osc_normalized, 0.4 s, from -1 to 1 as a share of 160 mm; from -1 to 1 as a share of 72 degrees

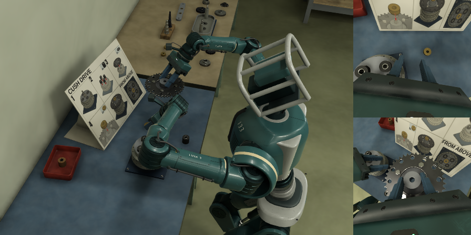R 499 -194 1069, 43 45 -78, 73 -68 1, 43. L 487 -18 978, 57 -16 -80, -28 -96 -1, 42. Base. Camera 5 1147 2168, 23 -70 -67, -94 -35 5

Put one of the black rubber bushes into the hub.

[0.000, 0.000, 0.000, 0.000, 0.000, 0.000, 0.40, -0.475, -0.260, -0.093, -0.001, 0.006, -0.053, 0.17, 0.000, 0.000, 0.000]
